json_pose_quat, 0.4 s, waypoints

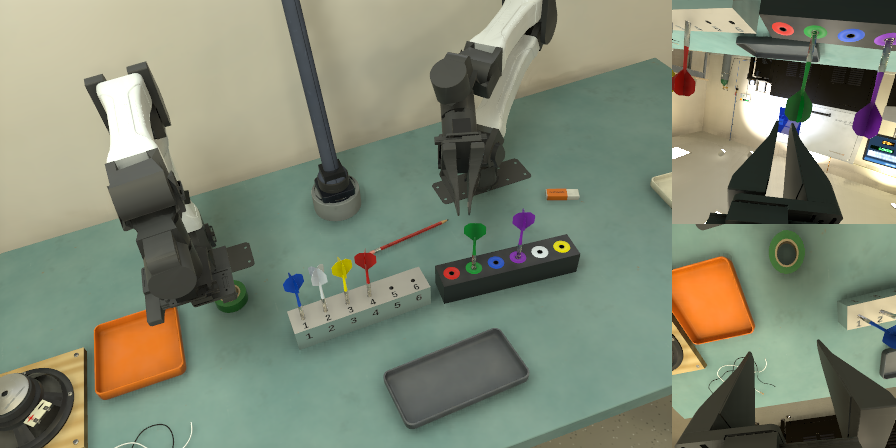R 263 -290 166, 0 1 -100, 2 100 1, 75. L 270 154 166, 88 -34 -35, 36 93 0, 14. Camera 914 -173 869, -70 12 -70, 30 95 -13
{"right": {"position": [0.263, -0.290, 0.166], "rotation": [0.000, 0.008, 1.000, 0.006], "gripper": 0.075}, "left": {"position": [0.270, 0.154, 0.166], "rotation": [0.562, 0.151, 0.807, -0.103], "gripper": 0.014}}

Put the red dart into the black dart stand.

{"left": {"position": [0.245, 0.001, 0.148], "rotation": [0.565, 0.156, 0.803, -0.107]}}
